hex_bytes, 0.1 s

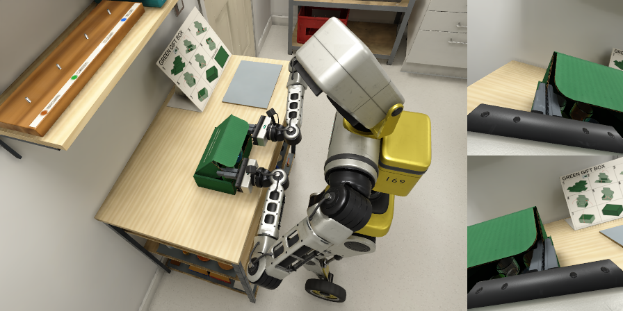R -94 908 753, -93 11 36, 37 4 93, 2. L -161 907 556, -95 11 29, 29 -3 96, 2. Base. Camera 1892, -11 82 56, 99 13 0

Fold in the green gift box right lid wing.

7DB8027EB80B85480BDF87DD8057E87FE84F7FDFFB800800800
